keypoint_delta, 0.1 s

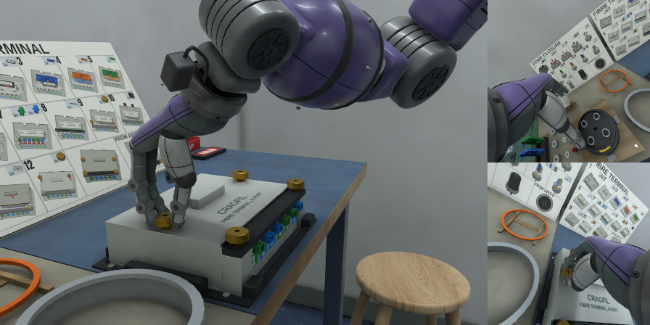R -87 173 441, -1 100 -1, -77 0 64, 11, tips 10 34 123, 25 59 125, 6 61 125, -10 43 56. L -212 -10 151, 0 100 0, 91 0 -42, 96, tips 15 12 123, 21 -106 124, 4 -106 125, -13 -107 122. Base. Camera 245, 0 25 97, 100 1 0

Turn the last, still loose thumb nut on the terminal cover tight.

R499500501493500506509500493t502503499i500499499m500499499r500499501 L500500500 B500500500
